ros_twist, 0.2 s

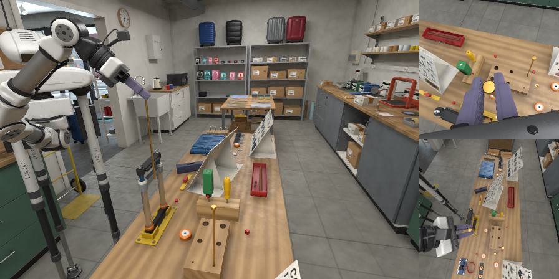R 766 292 593, 20 67 -72, 96 -27 1, 15. Base. Camera 1398 120 685, -80 48 -35, 53 85 -3

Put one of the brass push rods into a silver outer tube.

twist: {linear: {x: -0.183, y: -0.059, z: 0.124}, angular: {x: 0.01, y: 0.03, z: -0.01}}
gripper: {position: 0.000}
cmd_vel: {linear: {x: 0.000, y: 0.000}, angular: {z: 0.00}}
